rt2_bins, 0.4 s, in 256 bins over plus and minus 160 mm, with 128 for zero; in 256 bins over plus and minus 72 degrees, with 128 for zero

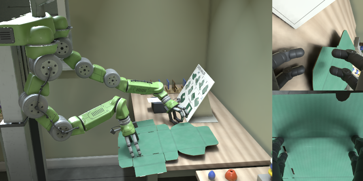R 452 -39 796, 31 0 -95, 1 100 0, 126, tips 18 -74 147, 18 74 147, -18 74 147, -18 -74 147. L 755 178 819, 54 -54 -65, 29 -60 74, 46, tips 18 32 131, 18 -31 131, -18 -32 131, -18 31 131. Base. Camera 373 -1387 1599, 6 94 -34, 100 -7 -2

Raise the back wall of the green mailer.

0 128 128 129 128 128 128 0 128 128 128 128 128 128 128 128 128 128 128 128 127 91 130 128 128 128 161 128 128 128 128 128 128 128 128 128 128 128 128 128 128 128
